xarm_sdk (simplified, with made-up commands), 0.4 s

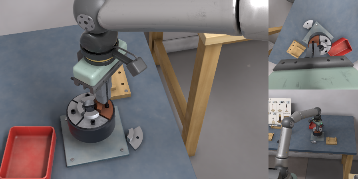R 571 -255 136, 0 0 -100, 73 68 0, 4. Camera 638 256 768, -16 -62 -77, -97 24 1
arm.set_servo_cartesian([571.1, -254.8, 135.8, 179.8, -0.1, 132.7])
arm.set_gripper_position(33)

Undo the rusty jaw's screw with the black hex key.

arm.set_servo_cartesian([572.9, -249.5, 135.9, 180.0, 0.0, 183.1])
arm.set_gripper_position(3)
